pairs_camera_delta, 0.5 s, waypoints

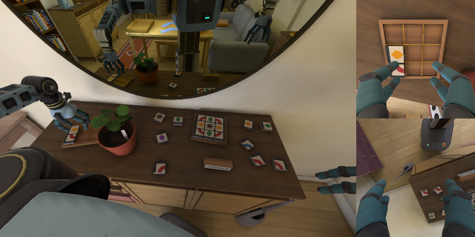R 411 177 318, 0 64 76, -90 -34 29, 112, tips 19 -66 131, 19 66 131, -19 66 131, -19 -66 131. L -460 31 635, 0 63 78, 99 -13 11, 64, tips 19 40 131, 19 -40 131, -19 -40 131, -19 40 131. Base. Head 26 50. Camera 588, 0 -64 -77

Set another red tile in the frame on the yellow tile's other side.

R: position x=+0 y=+0 z=+1 rotation rx=+0.0 ry=-0.1 rz=+0.1 | L: position x=+173 y=-97 z=+8 rotation rx=-1.0 ry=+5.6 rz=+6.5 grip=+1 thumb thumb_x=+0 thumb_y=+0 thumb_z=+0 index index_x=+0 index_y=+0 index_z=+0 middle middle_x=+0 middle_y=+0 middle_z=+0 ring ring_x=+0 ring_y=+0 ring_z=+0 | base forward=+0 left=+0 turn_left=+0.0
